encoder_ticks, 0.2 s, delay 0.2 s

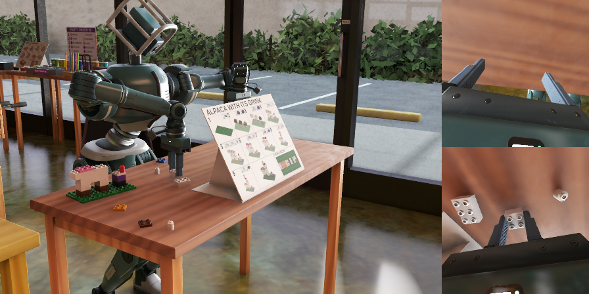R joints 108 41 -116 117 -84 72 -9, 396 -155 26, 1 -1 -100, -99 16 -1, 30. L joints 113 94 -96 137 102 -104 44, 269 351 117, -1 0 -100, 0 -100 0, 110. Torso joints 221. Base. Camera 1520 -1263 503, -62 74 -24, 77 64 1
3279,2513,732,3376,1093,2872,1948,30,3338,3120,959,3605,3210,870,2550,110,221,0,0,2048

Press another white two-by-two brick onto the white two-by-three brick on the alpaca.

3357,2627,766,3422,1157,2958,1867,0,3338,3119,959,3605,3210,870,2551,110,221,0,0,2048
